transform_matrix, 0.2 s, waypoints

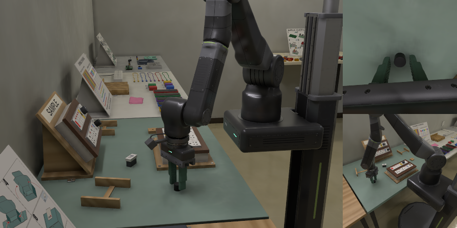R 413 285 23, -1 0 -100, 47 -88 0, 37. Base. Camera 552 1292 544, -11 -95 -29, -99 12 -1
matrix: 0.884 0.467 -0.005 0.413 0.467 -0.885 -0.002 0.285 -0.005 -0.001 -1.000 0.023; gripper: 0.037
base: 0.000 0.000 0.000

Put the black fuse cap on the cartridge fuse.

matrix: 0.885 0.466 -0.004 0.412 0.466 -0.885 -0.001 0.284 -0.004 -0.001 -1.000 0.019; gripper: 0.000
